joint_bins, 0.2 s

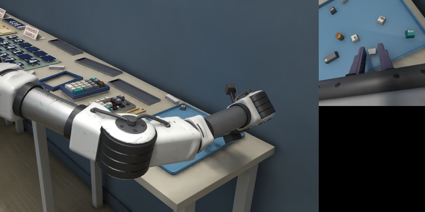R joints 60 79 -92 76 -55 74 -81, 801 -55 41, 0 71 -70, 100 -1 -1, 26. Torso joints 627. Base. Camera 225 -798 593, 43 78 -45, 88 -47 3

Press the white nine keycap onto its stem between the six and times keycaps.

132 126 125 135 123 116 136 61 128 128 128 128
